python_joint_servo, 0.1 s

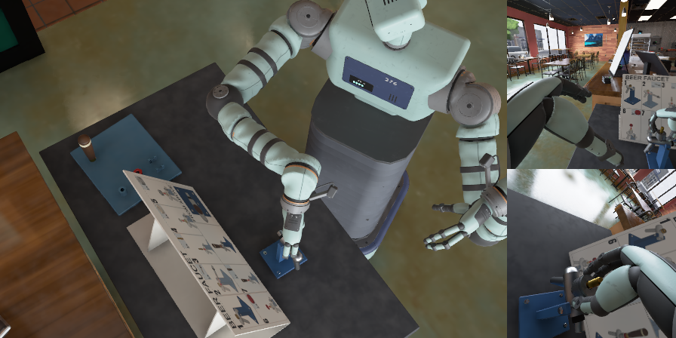R joints 89 33 -58 91 85 -99 86, 575 12 144, -1 -1 -100, 96 29 -1, 32, tips 13 17 105, 20 62 105, 5 61 105. L joints 52 37 34 127 118 -137 107, 457 267 331, 29 -73 -62, -95 -16 -26, 81, tips 13 10 103, 18 -89 104, 3 -89 105. Torso joints 213. Base. Camera 1080 176 1522, -41 -22 -89, -50 86 2
right.servo_j([1.561, 0.581, -1.012, 1.583, 1.482, -1.725, 1.497])
right.gripper.move(0.032)
right.move_thumb(0.013, 0.017, 0.105)
right.move_index(0.020, 0.062, 0.105)
right.move_middle(0.005, 0.061, 0.105)
left.servo_j([0.904, 0.649, 0.591, 2.225, 2.065, -2.385, 1.875])
left.gripper.move(0.081)
left.move_thumb(0.013, 0.010, 0.103)
left.move_index(0.018, -0.089, 0.104)
left.move_middle(0.003, -0.089, 0.105)
torso.move(0.213)
base.move(0.000, 0.000, 0.000)

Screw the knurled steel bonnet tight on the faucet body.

right.servo_j([1.477, 0.597, -0.886, 1.514, 1.607, -1.521, 0.800])
right.gripper.move(0.035)
right.move_thumb(0.013, 0.015, 0.105)
right.move_index(0.020, 0.063, 0.105)
right.move_middle(0.006, 0.063, 0.105)
left.servo_j([0.903, 0.648, 0.592, 2.224, 2.065, -2.385, 1.874])
